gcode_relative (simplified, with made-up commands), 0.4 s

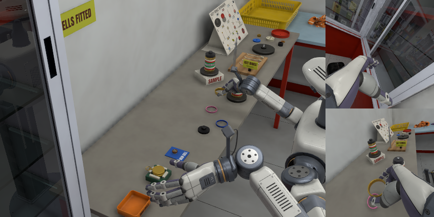R 587 -496 122, 73 7 -68, 11 -99 2, 38, tips 16 9 125, 15 80 125, 6 45 66, -10 42 59, -21 41 53. L 379 484 432, 95 -1 -32, -1 -100 0, 96, tips 15 12 123, 21 -106 124, 4 -106 125, -13 -107 122, -28 -104 102. Base. Camera 7 1139 1127, 41 -73 -54, -87 -49 -1

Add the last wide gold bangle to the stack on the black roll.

T1 G91 G1 X-18.7 Y-87.1 Z15.0 A0.3 B0.0 C-5.8 S22.4
